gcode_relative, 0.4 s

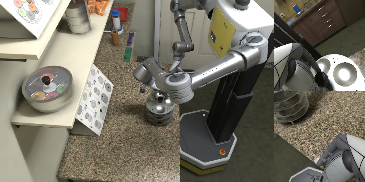R 246 -127 910, -42 55 -72, 88 5 -47, 13, tips 15 30 134, 16 72 136, 7 47 80, -11 44 71. L 463 85 1034, 0 0 -100, 97 -23 0, 23, tips 14 -24 134, 16 -79 135, 7 -48 68, -11 -46 61. Base. Camera 745 900 2141, -11 -63 -77, -97 22 -4

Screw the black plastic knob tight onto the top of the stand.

T1 G91 G1 X0.0 Y0.0 Z0.0 A0.0 B0.0 C0.0 S13.1
T2 G91 G1 X-1.6 Y-1.9 Z2.2 A0.2 B0.0 C21.1 S23.7
T2 M100 (middle) 0.0 0.0 6.1
T2 M100 (ring) 0.1 1.1 5.8
